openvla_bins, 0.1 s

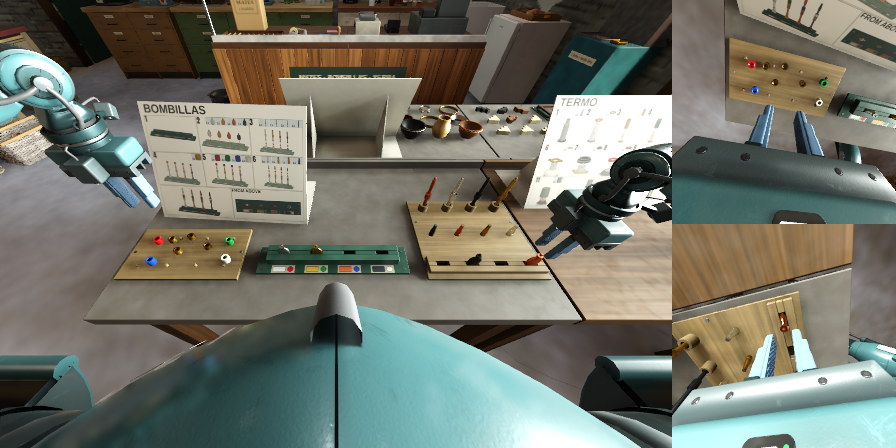R 463 51 489, 0 64 76, 0 76 -64, 24. L -377 -46 434, 0 64 77, 100 0 0, 30. Base. Head 0 50. Camera 492, 0 -64 -77

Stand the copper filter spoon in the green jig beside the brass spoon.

128 128 128 128 128 128 56 128 128 128 128 128 128 69 128 128 128 128 128
